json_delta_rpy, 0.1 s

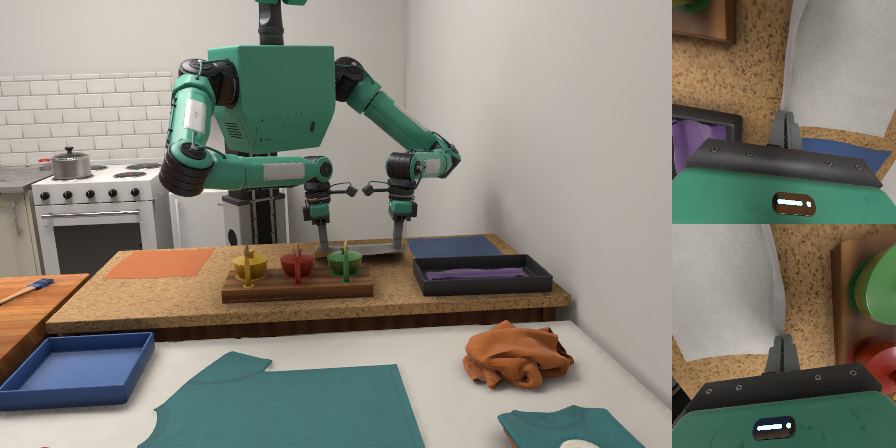R 369 -56 58, 9 4 -100, 81 -58 5, 2. L 481 104 58, -1 -10 -100, -82 58 -5, 2. Base. Camera 1605 -914 503, -78 57 -25, 59 80 -3

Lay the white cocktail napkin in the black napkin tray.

{"right": {"position": {"x": 0.8, "y": 0.2, "z": 17.7}, "rotation": {"roll": -0.7, "pitch": -1.4, "yaw": 0.1}, "grip": 0.00}, "left": {"position": {"x": 0.1, "y": 0.2, "z": 18.0}, "rotation": {"roll": -0.6, "pitch": -1.0, "yaw": 0.1}, "grip": 0.00}}
